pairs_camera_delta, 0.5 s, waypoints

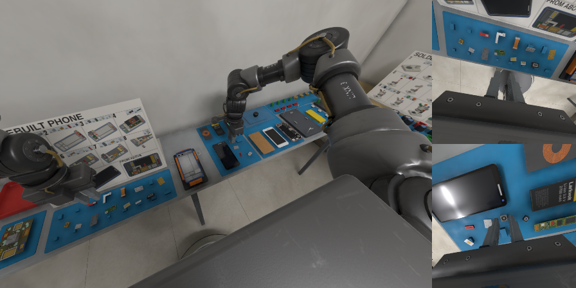R 78 -26 720, 0 64 77, -38 -71 60, 21. L -360 154 413, 0 64 77, 91 -32 27, 18. Base. Camera 563, 0 -64 -77

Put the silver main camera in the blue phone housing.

R: position x=+0 y=+9 z=+10 | L: position x=+0 y=+0 z=+0 | base forward=+0 left=+0 turn_left=+0.0
